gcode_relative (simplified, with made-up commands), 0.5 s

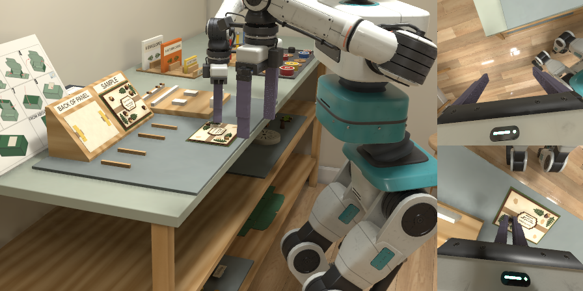R 400 -180 43, 0 0 -100, 13 99 0, 12. L 400 345 206, 0 0 -100, -57 -82 0, 126. Base. Camera 671 1548 626, -15 -92 -36, -99 15 2

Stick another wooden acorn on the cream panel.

T1 G91 G1 X0.2 Y0.2 Z-9.4 A0.0 B0.0 C0.0 S8.0
